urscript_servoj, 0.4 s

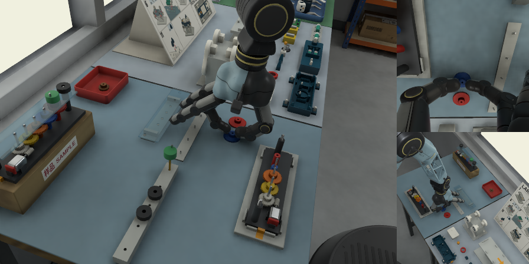R joints 5 45 9 118 -23 16 27, 632 20 13, 4 0 -100, 100 -6 4, 9, tips 0 -17 158, 30 124 157, 0 15 160, -30 124 157. Torso joints 534. Camera 595 589 502, 15 -74 -66, -96 -26 8
servoj([0.0893, 0.7913, 0.1496, 2.0583, -0.4065, 0.2746, 0.4681])
rq_move(241)
set_thumb([0.000, -0.017, 0.158])
set_index([0.030, 0.124, 0.157])
set_middle([0.000, 0.015, 0.160])
set_ring([-0.030, 0.124, 0.157])
set_torso([0.534])

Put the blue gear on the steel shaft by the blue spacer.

servoj([0.0895, 0.7904, 0.1502, 2.0579, -0.4060, 0.2762, 0.4679])
rq_move(255)
set_thumb([0.000, -0.016, 0.157])
set_index([0.030, 0.122, 0.160])
set_middle([0.000, 0.011, 0.159])
set_ring([-0.030, 0.122, 0.159])
